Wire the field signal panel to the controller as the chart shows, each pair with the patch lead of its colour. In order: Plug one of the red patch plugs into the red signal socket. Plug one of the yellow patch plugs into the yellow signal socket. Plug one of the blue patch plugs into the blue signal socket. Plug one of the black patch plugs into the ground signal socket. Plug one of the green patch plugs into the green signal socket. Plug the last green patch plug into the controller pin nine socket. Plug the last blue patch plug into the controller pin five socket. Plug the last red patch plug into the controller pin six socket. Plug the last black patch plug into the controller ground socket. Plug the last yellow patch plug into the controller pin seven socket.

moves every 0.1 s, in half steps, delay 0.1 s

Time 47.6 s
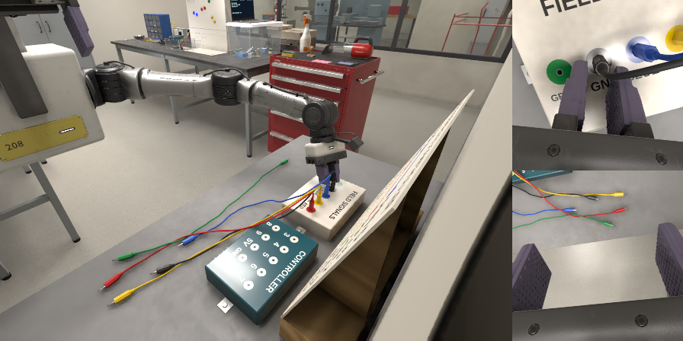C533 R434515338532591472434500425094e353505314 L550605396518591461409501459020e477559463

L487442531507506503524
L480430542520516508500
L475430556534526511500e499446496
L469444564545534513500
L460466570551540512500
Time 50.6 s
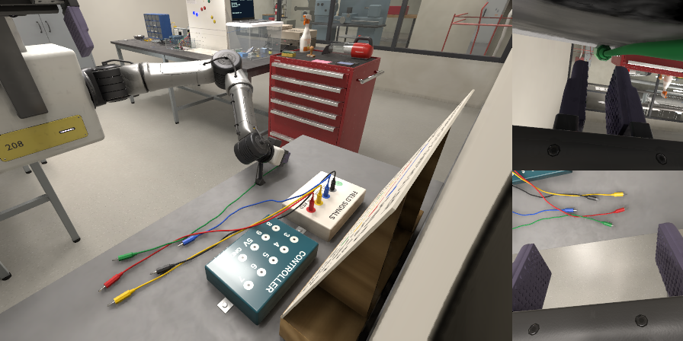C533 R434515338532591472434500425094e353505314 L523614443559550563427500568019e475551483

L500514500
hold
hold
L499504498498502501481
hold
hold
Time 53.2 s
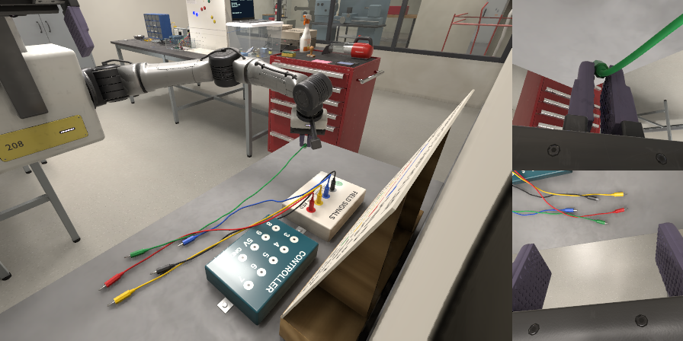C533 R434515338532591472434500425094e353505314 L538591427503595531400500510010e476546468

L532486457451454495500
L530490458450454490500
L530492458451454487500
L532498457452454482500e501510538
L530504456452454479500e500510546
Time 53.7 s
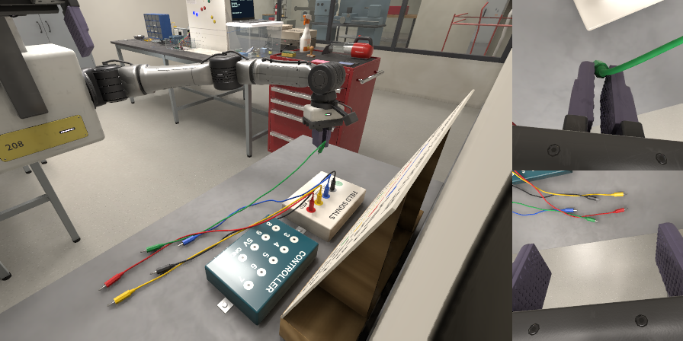C533 R434515338532591472434500425094e353505314 L546588416504599488405500468010e477549466

L528516452458458477500e500520539
L527530453466464477500
L523540458476476482500
L517542472486488490500
L512538482
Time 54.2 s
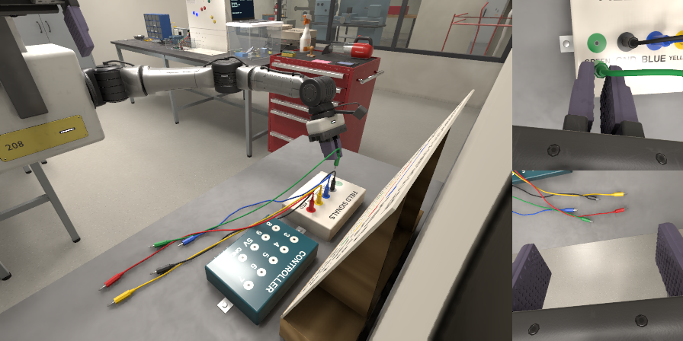C533 R434515338532591472434500425094e353505314 L554593404529588462421499438010e477554473

L508530487
L504516492
hold
hold
hold
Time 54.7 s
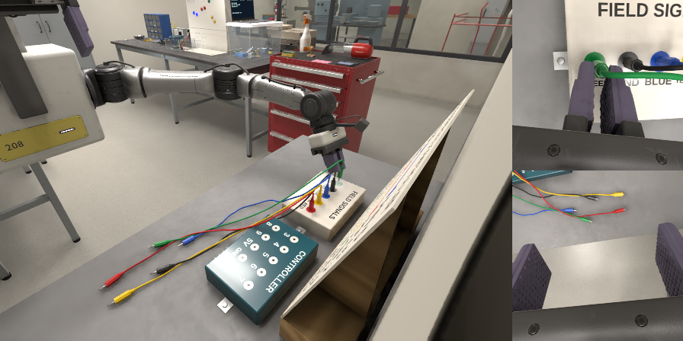C533 R434515338532591472434500425094e353505314 L556599401531586460422499437010e477557470

hold
L500502500500498500500
L501504497503498501500
L501506497
L501508497
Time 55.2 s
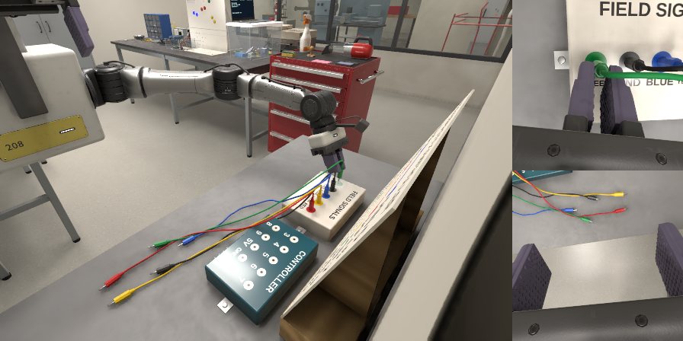C533 R434515338532591472434500425094e353505314 L556600401532587461423500437010e477557470

L500510500
L500510500
L500512500
L500512500
L498514501
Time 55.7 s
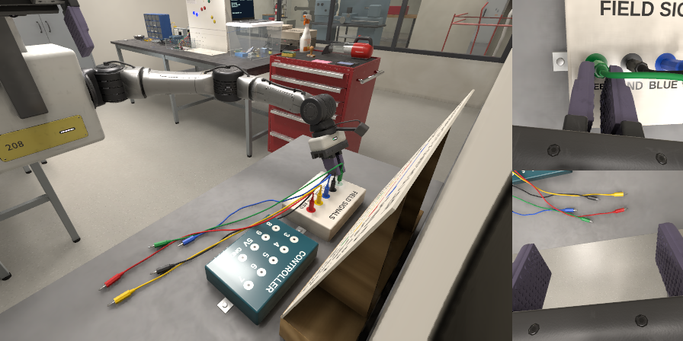C533 R434515338532591472434500425094e353505314 L556602401532587461423500436010e477558469

L498514501
L498518501
L497516502
L497520502
L497522502
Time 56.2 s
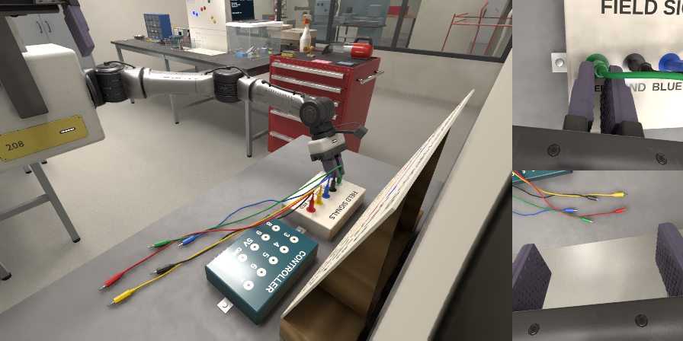C533 R434515338532591472434500425094e353505314 L556604401532586461423500437010e477560470

L497520502
L494516502
hold
hold
hold
L498508501
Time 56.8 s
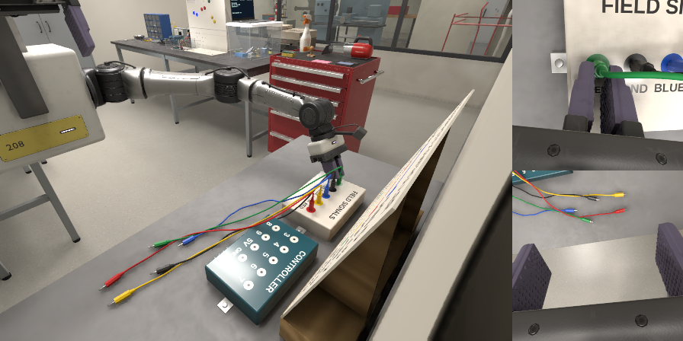C533 R434515338532591472434500425094e353505314 L556605401533586460423500436010e477560470

L498502501504500502514
L498500501503500501510
hold
hold
hold
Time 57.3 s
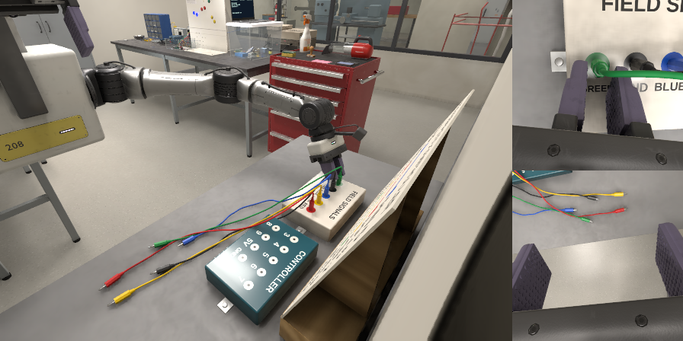C533 R434515338532591472434500425094e353505314 L555605401532587462423501437020e477560470

L502500499
hold
hold
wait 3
L494484506
L487468513e498476530
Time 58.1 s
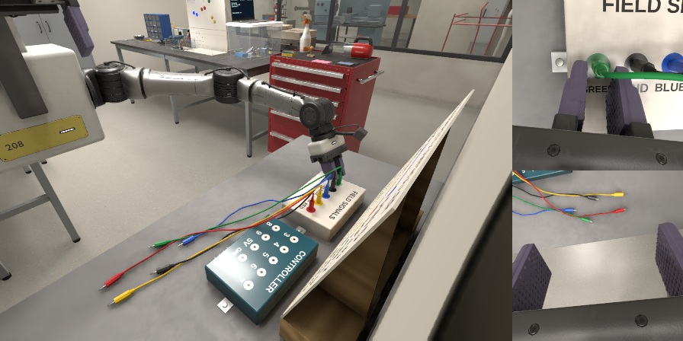C533 R434515338532591472434500425094e353505314 L556605401532587462423500437020e477560469

L480448523501498502500
L468440524503494505524
L441434513509486511500
L416438496516478516500
L392454476524466525500
